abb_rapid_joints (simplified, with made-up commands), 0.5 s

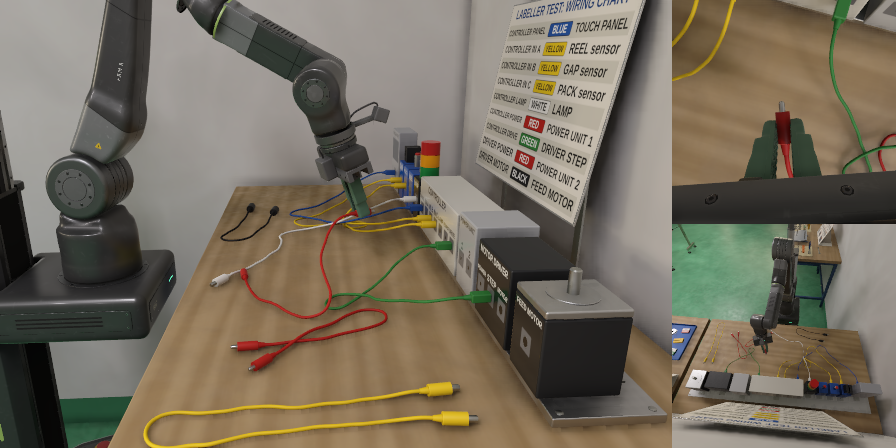R joints 8 28 91 13 45 -36, 557 -102 977, 31 12 -94, 34 -94 0, 11. Torso joints 432. Base. Camera 455 -1025 1242, 6 95 -30, 100 -7 -1
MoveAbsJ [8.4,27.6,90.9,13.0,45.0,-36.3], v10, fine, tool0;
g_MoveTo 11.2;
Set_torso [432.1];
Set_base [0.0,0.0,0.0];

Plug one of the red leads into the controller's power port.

MoveAbsJ [2.6,39.9,80.1,1.5,40.3,-3.8], v300, fine, tool0;
g_MoveTo 0.1;
